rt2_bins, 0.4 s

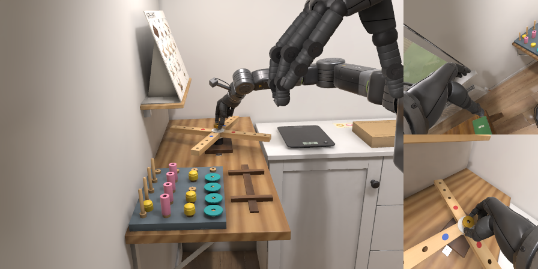R 536 -594 100, 27 8 -96, 29 -96 0, 16, tips 14 26 124, 15 69 125, 7 45 63, -11 42 56, -22 42 51. L 365 328 443, 0 0 -100, -100 0 0, 96, tips 15 12 123, 21 -106 124, 4 -106 125, -13 -107 122, -28 -104 102. Base. Camera 472 685 526, 10 -93 -34, -100 -8 -5

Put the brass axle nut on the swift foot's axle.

0 128 128 129 128 128 120 206 126 117 130 127 140 130 128 128 128 128 128 128 128 128 128 128 128 128 128 128 128 0 128 128 128 128 128 128 128 128 128 128 128 128 128 128 128 128 128 128
